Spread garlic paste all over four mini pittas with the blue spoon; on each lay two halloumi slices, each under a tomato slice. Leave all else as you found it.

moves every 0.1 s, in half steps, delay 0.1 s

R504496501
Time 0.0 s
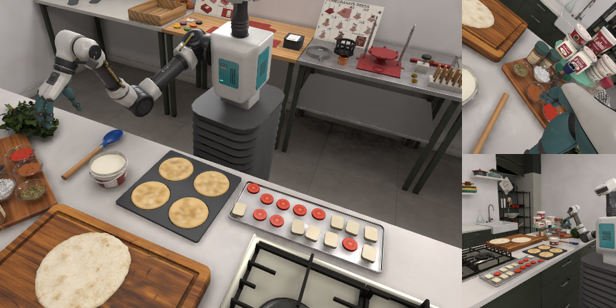C540 R378646466500600500450500414096t515488623i521606624m504606625r487607622l472604602e423661519

R504492501
R504480501e499486504
R504466501e503470505
R504454501e504454508
R504448501499500502500e504448508
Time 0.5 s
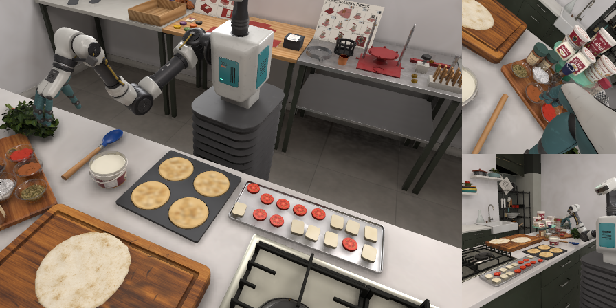C540 R378643466500600500450500414096t515488623i521606624m504606625r487607622l472604602e423658518

R504440501e503442503
R504446501e503446503
R503450499e503448505
R503454499e504450508
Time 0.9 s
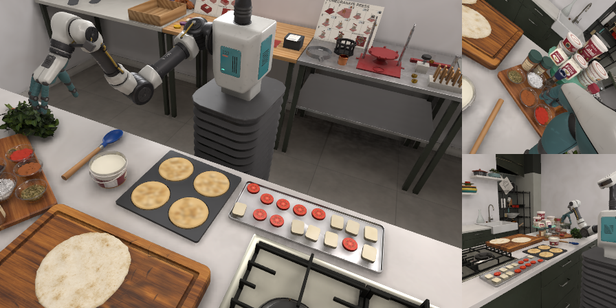C540 R378632466499600500450499414096t515488623i521606624m504606625r487607622l472604602e424647519

R502452501e504450508
R504454501e502452507
R504456501e502454507
R504454501e502452507
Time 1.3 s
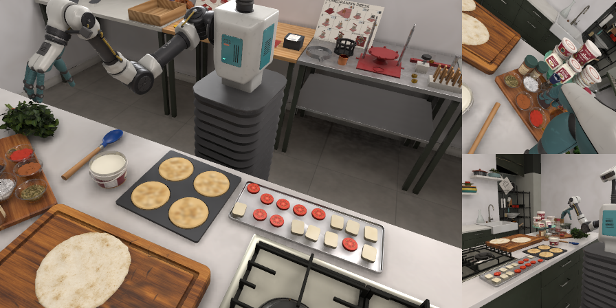C540 R378623466500600500450499414096t515488623i521606624m504606625r487607622l472604602e425636520

R502450501e500448506
R502454501e500452506
R503456499e501454504
R504456499e501454504
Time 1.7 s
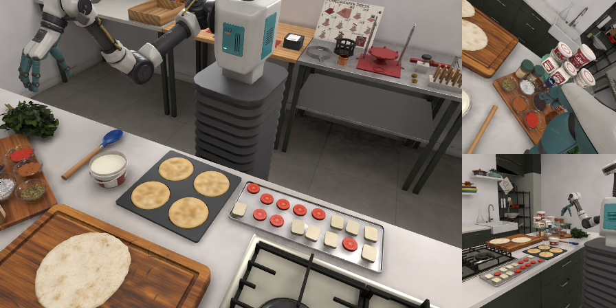C540 R378614466500600500450500414096t515488623i521606624m504606625r487607622l472604602e426626520

R504452499500500500500e501452504
R504454501e498452506
R504462501e499458508
R502474501e499470508
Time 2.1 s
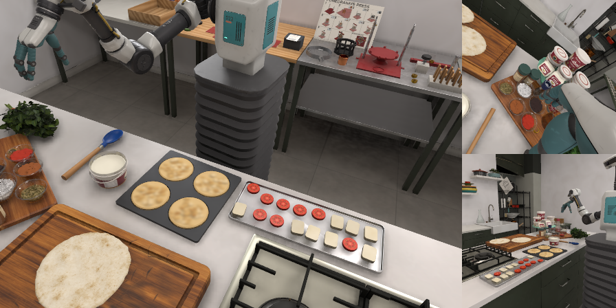C540 R378605466500600500450500414096t515488623i521606624m504606625r487607622l472604602e427617521

R502486501
hold
hold
R504492501500500500500
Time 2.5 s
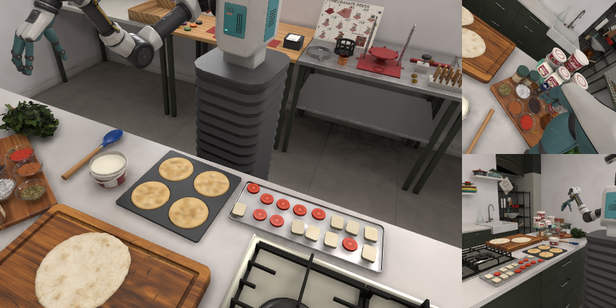C540 R378602466500600500450500414096t515488623i521606624m504606625r487607622l472604602e427613522

hold
hold
E496501
E479504
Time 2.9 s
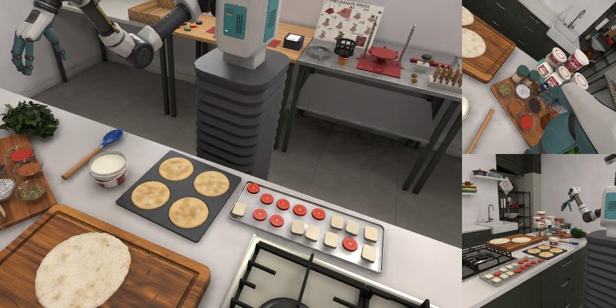C540 R378602466500600500450500414096t515488623i521606624m504606625r487607622l472604602e427613521

E451510
E417517
R504496501 E386524
E361529
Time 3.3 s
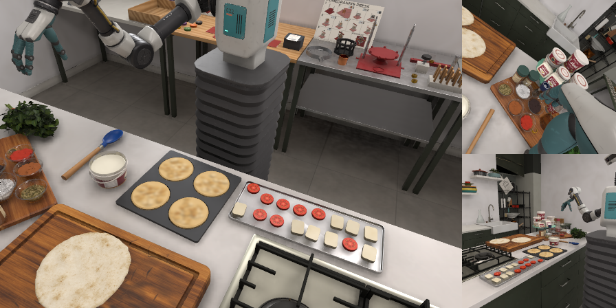C540 R378602466500600500450500414096t515488623i521606624m504606625r487607622l472604602e427613521

E346532
E341533
E348531
E364528
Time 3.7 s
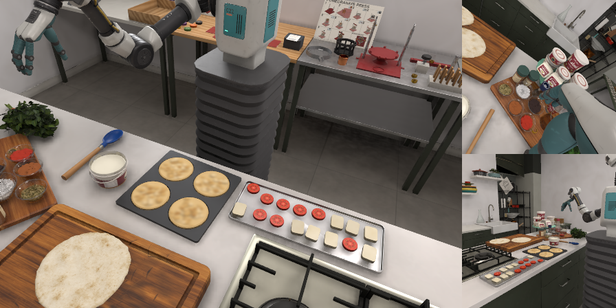C540 R378602466500600500450500414096t515488623i521606624m504606625r487607622l472604602e427613521

E389523
E423516
hold
hold
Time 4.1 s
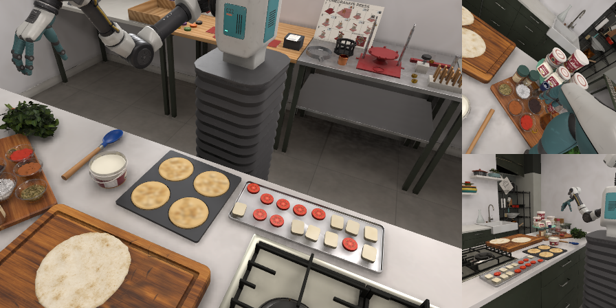C540 R378602466500600500450500414096t515488623i521606624m504606625r487607622l472604602e427613521

hold
hold
hold
hold
hold
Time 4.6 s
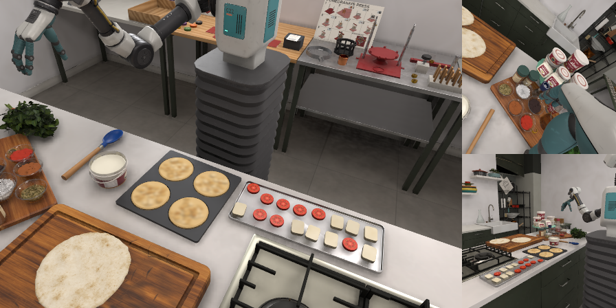C540 R378602466500600500450500414096t515488623i521606624m504606625r487607622l472604602e427613521

hold
Ri501500500r500494501l500499500
Ri502500500m501500500r500467498l502482507
Rm502500500r502438474l505451500
Ri502500500m502500500r502444453l507437475
Rr503468451l505455455
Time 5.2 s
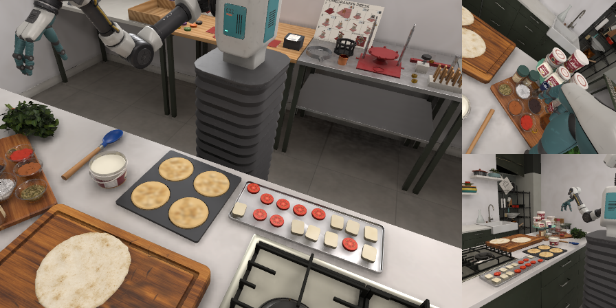C540 R378602466500600500450500414096t515488623i523605624m505606625r487557610l474570608e427613521

Rl503483458
Rr500499490l500499479
Rl501500496
R504502500500504500500t500510501i500486501m500489500r500501496l501501497
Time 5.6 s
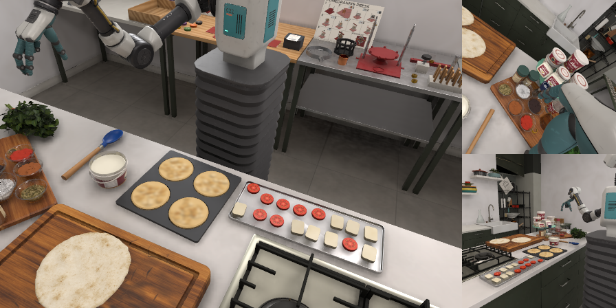C540 R378602466500600500450500414096t515488623i524605624m506606625r490539570l478538562e427613521

R508512502500510500500t500512501i500485501m500488500
R512528503500520500500t500513501i500487500m500488500l500501498
R516544505500530500500t500512500i500489500m500488500
R518556504500536500500t500513500i500488500m500488500
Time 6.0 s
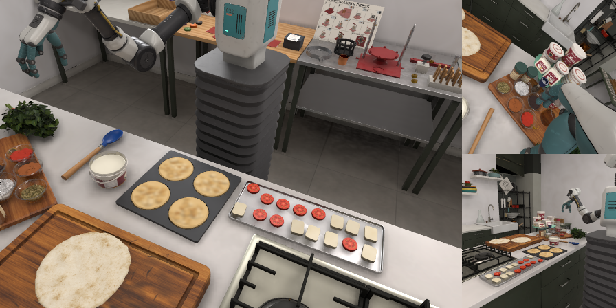C540 R379607466500600500441500419076t515501624i524590625m506594625r490540566l479539560e429616522

R520560505500538500500t500512500i500488500m500488500
R519562507502540501500t500512500i500494500m500488500
R519562507502540501500t500509500i500495500m500495500
R519560507500540500500t500503500m500495500
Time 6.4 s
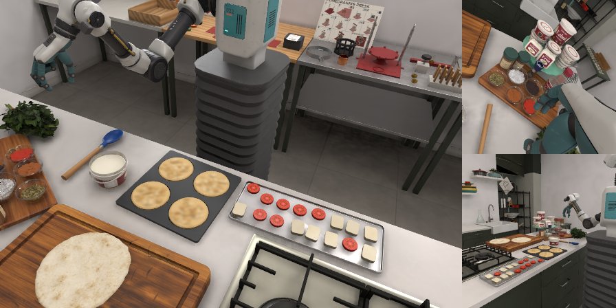C540 R382620467500600500422500438048t515515624i524577625m506578625r490540566l479539560e438626522

R520560505500540500500t500502500m500497500
R517560506502540501500t500507499i499495499m500494499r500500499l500500499
R518562504502540501500t500502500i500499500m500498500r501500500l501500500
R520562505500540500500
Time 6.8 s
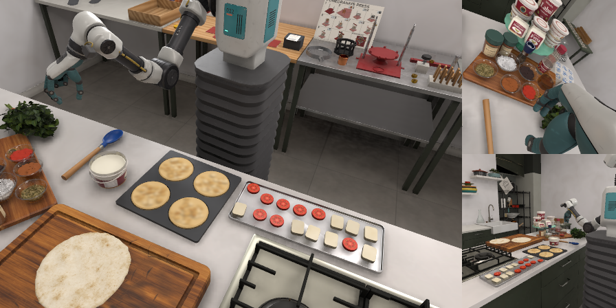C540 R385632468500600500407500462037t515521624i523573625m506573625r490540566l478539559e448634522

R520562505500540500500
R517560506500538500500
R517560506500538500500t500499500r499500500
R519562507500540500500
